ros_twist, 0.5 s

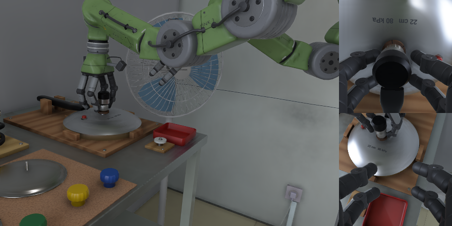R 463 -13 164, 60 22 -77, 35 -94 0, 44, tips 18 -30 147, 18 29 147, -18 29 147, -18 -30 146. L 613 79 65, -1 0 -100, -2 100 0, 36, tips 18 26 147, 18 -26 147, -18 -26 146, -18 26 147. Base. Camera 38 738 321, 44 -85 -30, -88 -48 8

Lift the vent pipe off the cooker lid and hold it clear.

right_twist: {linear: {x: 0.000, y: 0.000, z: 0.000}, angular: {x: 0.00, y: 0.00, z: 0.00}}
right_gripper: {position: 0.044}
right_thumb: {thumb_x: 0.000, thumb_y: 0.000, thumb_z: 0.000}
right_index: {index_x: 0.000, index_y: 0.000, index_z: 0.000}
right_middle: {middle_x: 0.000, middle_y: 0.000, middle_z: 0.000}
right_ring: {ring_x: 0.000, ring_y: 0.000, ring_z: 0.000}
left_twist: {linear: {x: -0.021, y: -0.030, z: 0.000}, angular: {x: -0.01, y: 0.00, z: -2.17}}
left_gripper: {position: 0.036}
left_thumb: {thumb_x: 0.000, thumb_y: 0.000, thumb_z: 0.000}
left_index: {index_x: 0.000, index_y: 0.000, index_z: 0.000}
left_middle: {middle_x: 0.000, middle_y: 0.000, middle_z: 0.000}
left_ring: {ring_x: 0.000, ring_y: 0.000, ring_z: 0.000}
cmd_vel: {linear: {x: 0.000, y: 0.000}, angular: {z: 0.000}}
